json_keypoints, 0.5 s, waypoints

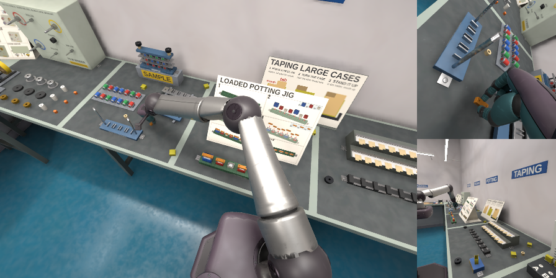R 443 629 41, 20 -5 -98, 19 98 -1, 2, tips 15 34 124, 16 58 126, 6 44 71, -10 41 63, -21 40 57. Base. Head 20 57. Camera 9 181 742, 51 18 -84, 34 -94 0
{"arm": {"points": [418.8, 634.9, 158.0, 440.9, 618.2, 40.7, 445.2, 639.9, 40.5], "thumb": [15.2, 33.9, 124.2], "index": [16.1, 57.9, 126.0], "middle": [6.3, 44.0, 70.6], "ring": [-10.0, 40.7, 63.0], "little": [-21.3, 39.9, 56.8]}, "base": [0.0, 0.0, 0.000], "head": [0.345, 0.990]}

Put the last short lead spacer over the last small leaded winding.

{"arm": {"points": [400.1, 536.7, 219.2, 416.1, 513.6, 102.1, 426.5, 530.7, 101.9], "thumb": [15.3, 37.3, 124.1], "index": [16.0, 54.4, 125.7], "middle": [6.3, 43.9, 70.2], "ring": [-10.1, 41.0, 62.7], "little": [-21.0, 40.0, 56.6]}, "base": [0.0, -0.1, 0.000], "head": [0.343, 0.990]}
